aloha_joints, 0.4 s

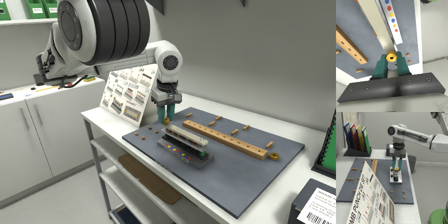R joints -97 74 97 129 -61 -99 -110, 599 206 120, 4 22 -97, -98 18 0, 26. Torso joints 485. Base. Camera 169 -333 443, 58 71 -40, 75 -66 -7
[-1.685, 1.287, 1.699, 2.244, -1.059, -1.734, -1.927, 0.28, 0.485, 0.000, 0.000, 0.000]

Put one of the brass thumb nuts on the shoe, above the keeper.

[-1.684, 1.286, 1.701, 2.241, -1.057, -1.734, -1.926, 0.39, 0.485, 0.000, 0.000, 0.000]
